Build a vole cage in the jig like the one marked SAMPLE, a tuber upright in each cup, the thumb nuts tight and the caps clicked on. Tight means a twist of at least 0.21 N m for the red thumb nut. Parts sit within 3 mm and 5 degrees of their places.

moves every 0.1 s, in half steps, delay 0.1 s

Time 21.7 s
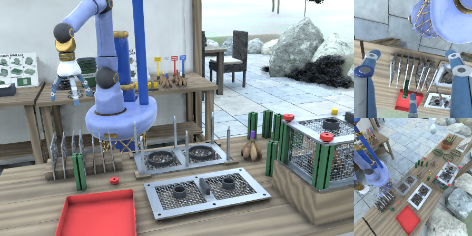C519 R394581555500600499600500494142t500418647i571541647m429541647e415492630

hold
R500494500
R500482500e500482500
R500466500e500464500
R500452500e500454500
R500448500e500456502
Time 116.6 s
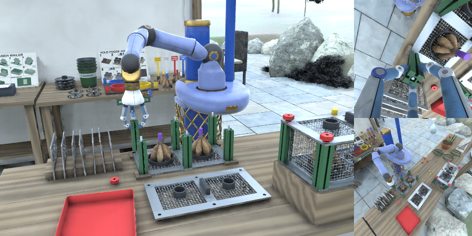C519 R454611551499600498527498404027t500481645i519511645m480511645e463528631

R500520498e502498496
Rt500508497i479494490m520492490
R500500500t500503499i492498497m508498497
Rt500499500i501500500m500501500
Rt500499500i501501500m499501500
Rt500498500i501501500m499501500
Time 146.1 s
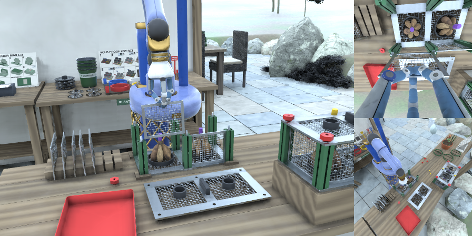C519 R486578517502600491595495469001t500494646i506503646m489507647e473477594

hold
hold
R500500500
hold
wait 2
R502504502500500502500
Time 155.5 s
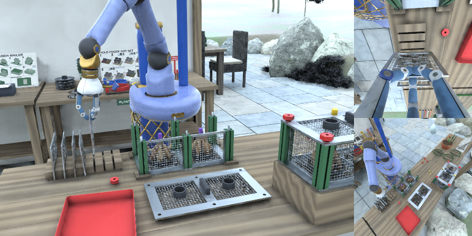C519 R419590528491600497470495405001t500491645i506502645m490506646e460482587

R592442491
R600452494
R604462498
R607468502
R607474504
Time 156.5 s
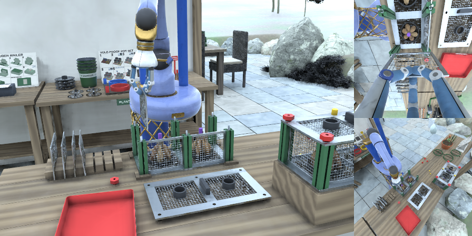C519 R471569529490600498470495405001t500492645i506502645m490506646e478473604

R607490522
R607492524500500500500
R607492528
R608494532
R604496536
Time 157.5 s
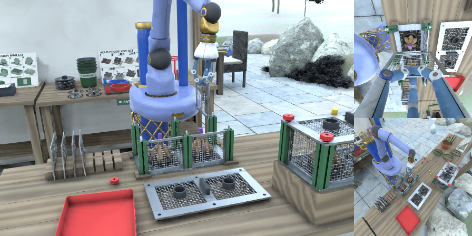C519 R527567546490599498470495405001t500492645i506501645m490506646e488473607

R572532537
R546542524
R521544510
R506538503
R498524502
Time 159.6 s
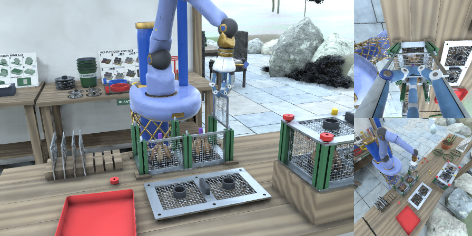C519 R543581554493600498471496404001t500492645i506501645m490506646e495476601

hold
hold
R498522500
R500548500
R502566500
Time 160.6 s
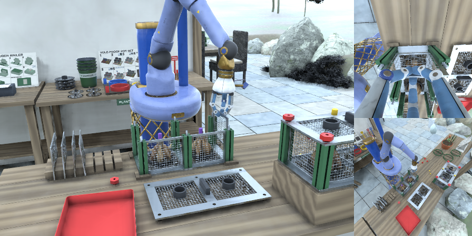C519 R543603554493600498471496404001t500492645i506501645m490506646e503482590

R500538502
R500532500
R500518500
hold
Rm513493493
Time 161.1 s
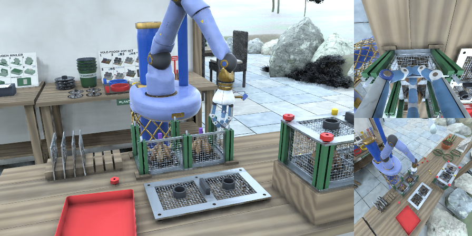C519 R543613554493600498471496404001t500492645i506501645m490506646e507487586

hold
Rt500506497i491496495m510495495
Rt500502499i497499498m503498498
Rt500499500i501500500m499500500
Ri501501500m499500500
Rt500498500i502501500m499501500
Rt500498500i502501500m498501500
Rt500497500i503502500m497502500
hold
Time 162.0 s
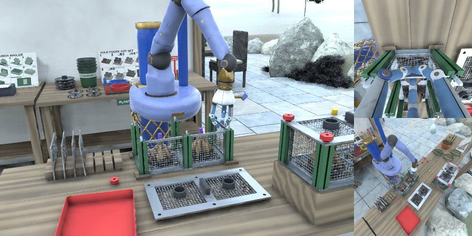C519 R543613554493600498471496404006t500489645i508503645m487507647e507487586

Rt500497500i505504500
Rt500497501i504504501
Rt500497501i504504501
hold
hold
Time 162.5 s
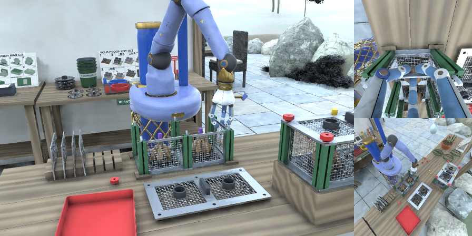C519 R543613554493600498471496404016t500485646i513507646m485509647e507487586

R496476496
R485454491t500499500
R453452474
R424468457
R407478449
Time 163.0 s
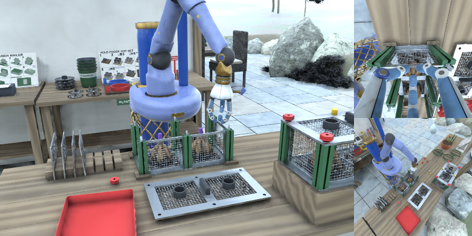C519 R539606552493600498471496404018t500483646i515508646m485509647e502483589

R403482451
R399484455500500502500
R401486457
R400488459
R398488462
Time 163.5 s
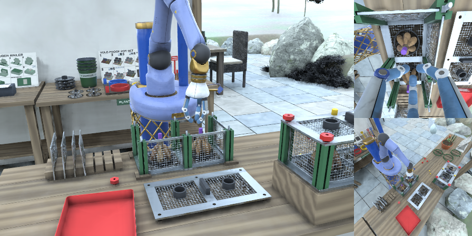C519 R514601539493600498471496404018t500483646i515508646m485509647e489480589

R396488466
R396488468
R395488472
R395488474e457502496
R393490478
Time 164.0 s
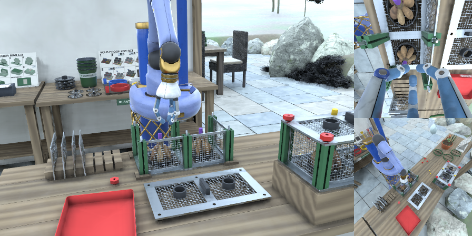C519 R486598530493600498471496404018t500483646i515508646m485509647e479479589

R392490480
R392490484
R392490486
R392490488
R393490490
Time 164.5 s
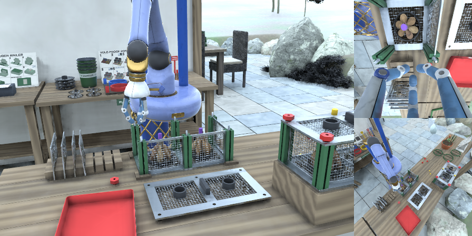C519 R458596525493600498471496404018t500483646i515508646m485509647e468480588

R391490496500500502500
R390492501
R392492502
R392494504
R392494508500502502500
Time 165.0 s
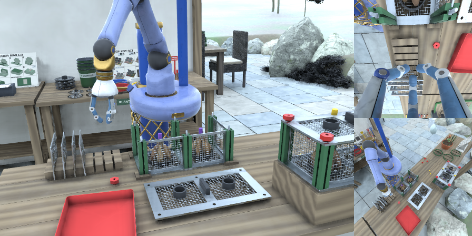C519 R430593524492600498471496404018t500483646i515508646m485509647e458483587

R394496510
R413500510
R435506510
R467506507
R488500501
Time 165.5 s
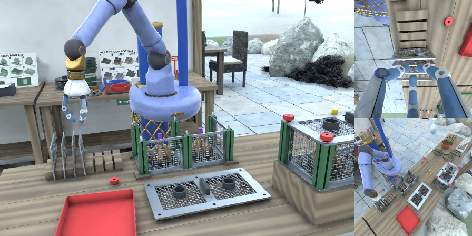C519 R405593527492600498471496405018t500483646i515508646m485509647e447487585

hold
R500500500
hold
hold
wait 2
R506528499
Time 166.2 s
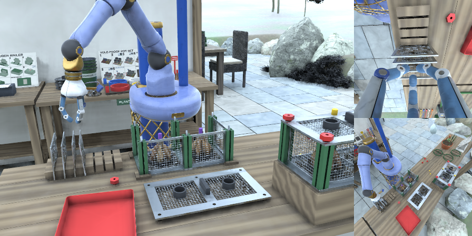C519 R403593527491600498471496405018t500483646i515508646m485509647e447487585

R512558499e484518483
R514572497
R510564497
R506556499
R502544500
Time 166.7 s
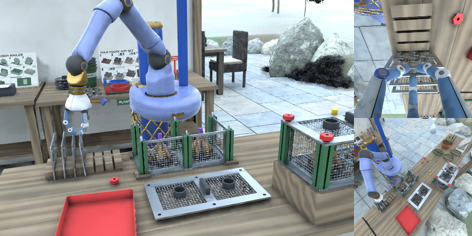C519 R406608526492600498470496405018t500483646i515508646m485509647e444492581

R500526500
hold
hold
Rt500502500i498499500m502499500
Rt500504500i496498500m504497500
Ri496498500m504497500
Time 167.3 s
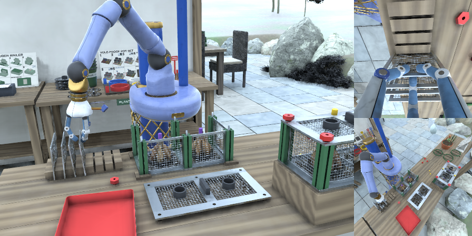C519 R406613526492600498470496405016t500484646i514508647m486508647e442495578

Rt500504501i496498500m505497500
Rt500504501i495498500m505498500
Rt500504500i495498500m501500500
Rt500502499i495497499
Rt500500499i494497499
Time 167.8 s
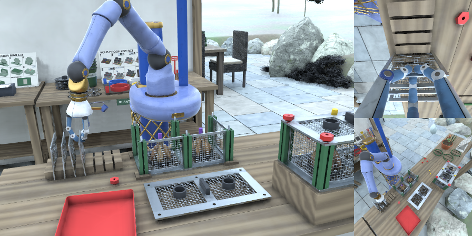C519 R406612526492600498470496405007t500489647i510505648m489507648e442495578

Rt500503499i496498498m505497498
Rt500507497i492496495m511494494
Rt500510495i488494491m516491491
R500496500t500510495i486493491m516491490
R502476500i487494492
R502452500
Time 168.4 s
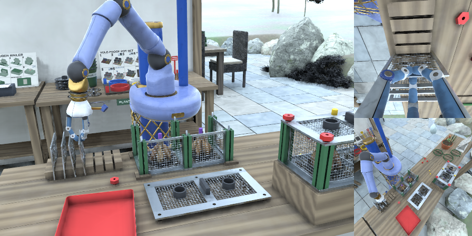C519 R406612526492600498470496405001t500492646i507502646m490506647e443495578

R506438501m515491491
R514434503
R543436504
R571440505
R587444508
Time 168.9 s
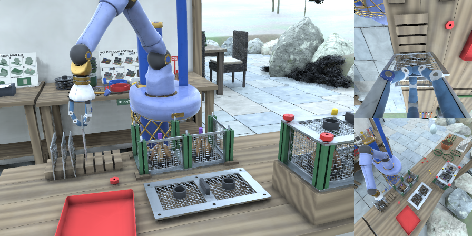C519 R412596527491600498470495405001t500492646i507502646m490506647e449487585

R589446510
R591448509
R593450509502500498500
R593452509
R593454509
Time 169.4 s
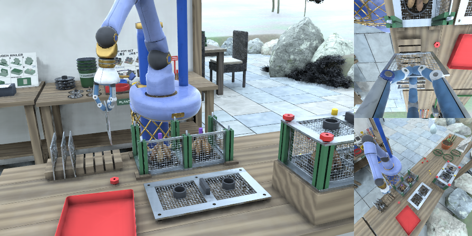C519 R436583529491600498471495405001t500492646i506502646m490506647e463478595

R595456511
R591460509
R577478507
R555498505
R528520501
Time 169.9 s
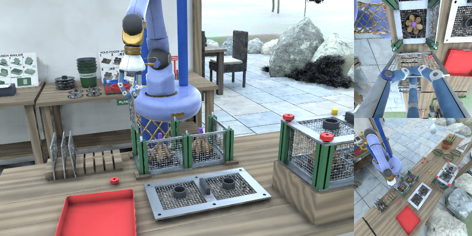C519 R459574532492600498471496405001t500492646i506502646m490506647e472473604

R510530501
R502522500
hold
hold
R498500500
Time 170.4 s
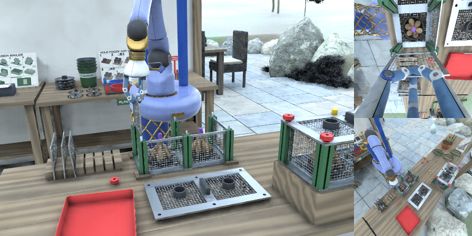C519 R461578532492600498471496404001t500492646i506502646m490506647e472474602

hold
hold
hold
R500502496
R499504494500502502500
R499504494
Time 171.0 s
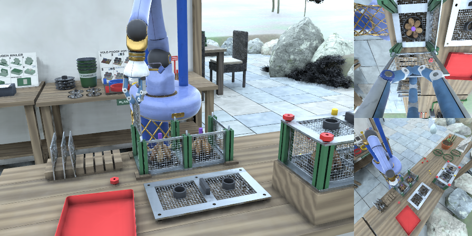C519 R461579532492600498470496405001t500492646i506502646m490506647e472474602

hold
hold
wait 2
R502504500498500500500
R502510500
R500512500
